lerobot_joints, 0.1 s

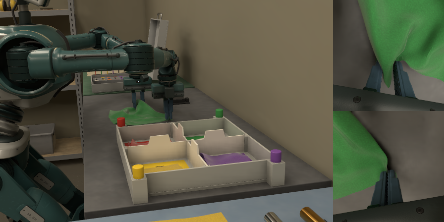R joints 91 11 -98 80 92 -81 -22, 487 3 16, 0 2 -100, 100 1 0, 2. L joints 94 49 -103 116 89 -80 -23, 399 190 13, -1 1 -100, -100 -1 1, 19. Torso joints 307. Base. Camera 232 -1376 401, 17 95 -25, 98 -19 -4
{"right_j1.pos": 90.8, "right_j2.pos": 11.1, "right_j3.pos": -98.2, "right_j4.pos": 79.6, "right_j5.pos": 92.4, "right_j6.pos": -81.3, "right_j7.pos": -22.3, "right_grip.pos": 2, "left_j1.pos": 94.5, "left_j2.pos": 49.4, "left_j3.pos": -103.2, "left_j4.pos": 116.4, "left_j5.pos": 88.5, "left_j6.pos": -80.5, "left_j7.pos": -22.8, "left_grip.pos": 18, "t1.pos": 307.2, "forward.pos": 0.0, "left.pos": 0.0, "turn_left.pos": 0.0}

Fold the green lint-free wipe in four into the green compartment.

{"right_j1.pos": 90.7, "right_j2.pos": 11.0, "right_j3.pos": -98.3, "right_j4.pos": 79.5, "right_j5.pos": 92.3, "right_j6.pos": -81.4, "right_j7.pos": -22.1, "right_grip.pos": 1, "left_j1.pos": 94.1, "left_j2.pos": 48.5, "left_j3.pos": -102.9, "left_j4.pos": 113.7, "left_j5.pos": 88.8, "left_j6.pos": -80.4, "left_j7.pos": -24.5, "left_grip.pos": 29, "t1.pos": 307.0, "forward.pos": 0.0, "left.pos": 0.0, "turn_left.pos": 0.0}
